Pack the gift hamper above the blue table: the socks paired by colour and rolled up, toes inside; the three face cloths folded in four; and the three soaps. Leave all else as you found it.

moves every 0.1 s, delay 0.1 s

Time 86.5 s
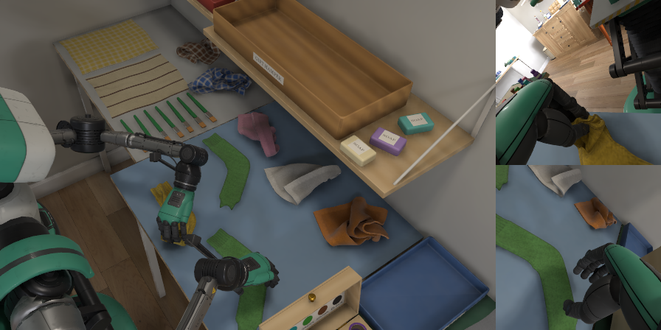C549 R506751377500600500575500566043t515518624i521575625m504576625r487576622l473578609e453692283 L453759417490596474535528590000t516464625i525448626m503451626r487453622l472451610e393730478

L502498504494499503500
hold
hold
L500500501498500501500
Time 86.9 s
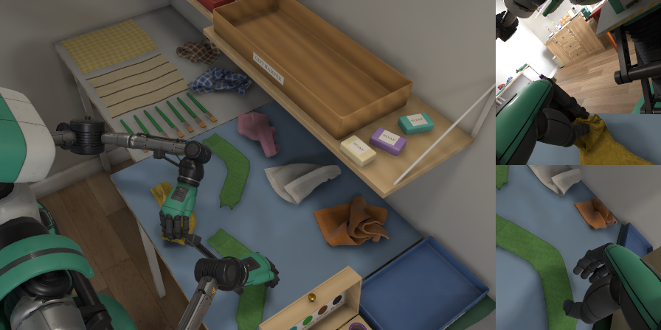C549 R506751377500600500575500566043t515518624i521575625m504576625r487576622l473578609e453692283 L453759418488594468533534588000t516464625i525448626m503451626r487453622l472451610e393731478

L501500504495500502500
L501501506491499503500
L502501508489499504500
L502501509488499505500
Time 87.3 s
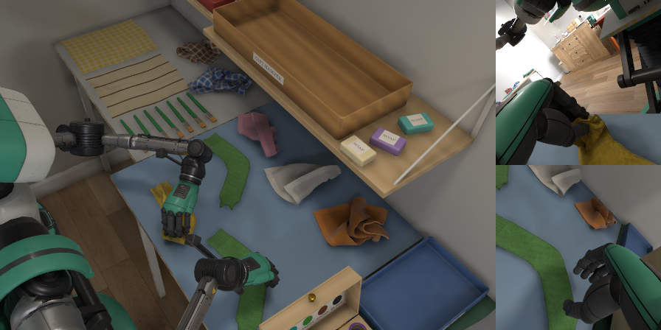C549 R506751377500600500575500566043t515518624i521575625m504576625r487576622l473578609e453692283 L454759419485590460531543585000t516464625i525448626m503451626r487453622l472451610e392732477

L502501509488499505500
L502502509488499505500
L503503509488499504500
L503506509488499504500
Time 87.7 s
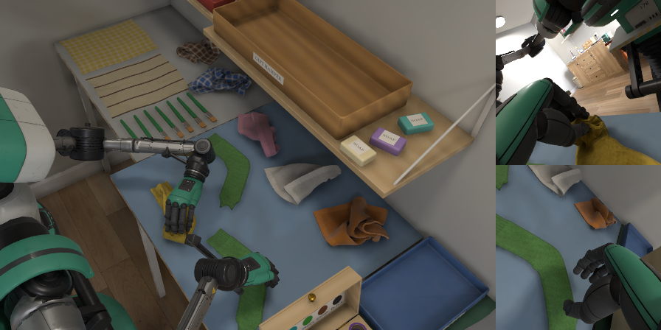C549 R506751377500600500575500566043t515518624i521575625m504576625r487576622l473578609e453692283 L455759423480579442526561575000t515463625i525448626m503451626r487453622l472451610e393735474

L503508509489500504500
L503508508492500503500
L502507505495500502500
L501504503497500501500
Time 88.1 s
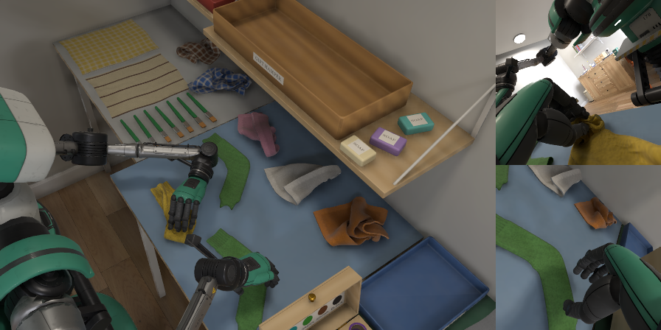C549 R506751377500600500575500566043t515518624i521575625m504576625r487576622l473578609e453692283 L456762426477570432522571566000t515463625i525448626m503451626r487453622l472451610e395736470

hold
hold
hold
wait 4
L501503503
